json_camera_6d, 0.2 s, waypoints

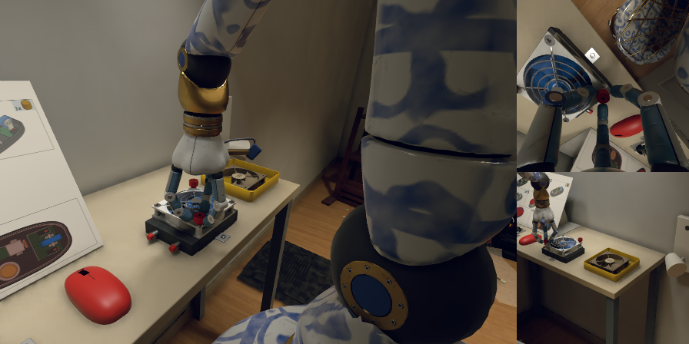R -104 73 483, -11 92 39, -18 36 -91, 26, tips 0 -21 146, 18 11 146, -18 10 146. Base. Camera 342, 11 -92 -38
{"arm": {"position": [-0.104, 0.073, 0.483], "rotation": [0.977, 0.172, -0.124, -0.180, 0.364, -0.914], "gripper": 0.026, "thumb": [0.000, -0.021, 0.146], "index": [0.018, 0.011, 0.146], "middle": [-0.018, 0.010, 0.146]}, "base": [0.000, 0.000, 0.000]}

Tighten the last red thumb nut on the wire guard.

{"arm": {"position": [-0.104, 0.074, 0.484], "rotation": [0.941, -0.031, 0.337, 0.321, 0.403, -0.857], "gripper": 0.019, "thumb": [0.000, -0.017, 0.146], "index": [0.014, 0.009, 0.146], "middle": [-0.015, 0.008, 0.146]}, "base": [0.000, 0.000, 0.000]}
